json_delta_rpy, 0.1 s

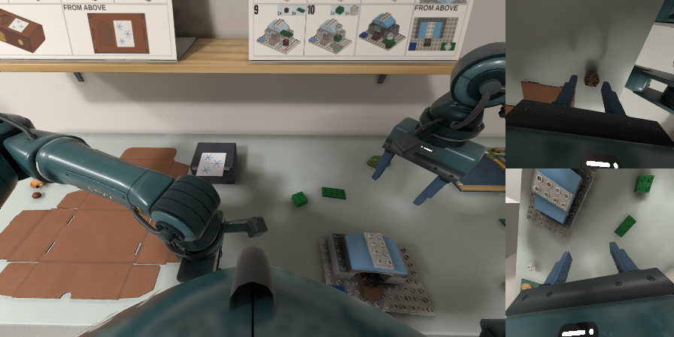R 356 -288 155, 0 -2 -100, 78 62 -1, 71. L 237 75 48, -1 -1 -100, -100 5 1, 46. Base. Head 0 46. Camera 110 0 454, 70 0 -72, 0 -100 0

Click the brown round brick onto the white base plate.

{"left": {"position": {"x": -1.5, "y": 0.7, "z": -5.6}, "rotation": {"roll": 0.0, "pitch": 0.0, "yaw": 0.2}}}
